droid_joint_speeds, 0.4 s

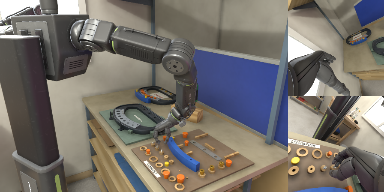R joints 57 75 -113 89 130 -49 -130, 266 -380 67, 0 0 -100, -37 93 0, 16, tips 13 25 104, 20 54 105, 5 54 105, -8 34 55, -18 33 50. L joints -67 79 94 128 86 -81 27, 383 400 488, 0 0 -100, -100 0 0, 81, tips 13 10 103, 18 -89 104, 3 -90 105, -11 -90 102, -24 -88 86. Torso joints 890. Base. Camera -530 -805 609, 79 52 -33, 54 -84 -2

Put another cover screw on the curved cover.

[-0.15, -0.09, 0.01, -0.14, 0.10, 0.06, -0.17, 0.79, 0.000, 0.000, 0.000, 0.000, 0.000, 0.000, 0.000, 0.000, 0.000, 0.000, 0.000, 0.000, 0.000, 0.000, 0.000, 0.00, 0.00, 0.00, 0.00, 0.00, 0.00, 0.00, 0.00, 0.000, 0.000, 0.000, 0.000, 0.000, 0.000, 0.000, 0.000, 0.000, 0.000, 0.000, 0.000, 0.000, 0.000, 0.000, 0.000, 0.000, 0.000, 0.000]
